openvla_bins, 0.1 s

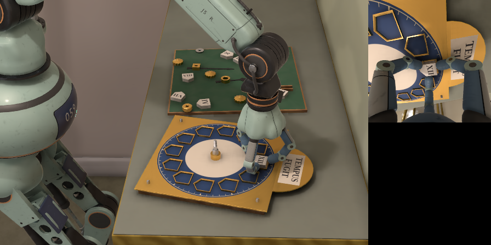R 158 85 1187, 5 82 58, 54 46 -70, 31, tips 0 -25 132, 20 11 132, -20 10 132. Base. Camera 781, -5 -82 -57

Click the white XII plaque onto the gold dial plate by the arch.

128 128 128 128 128 128 60 128 128 128 128 128 128 128 129 128 128 128 128
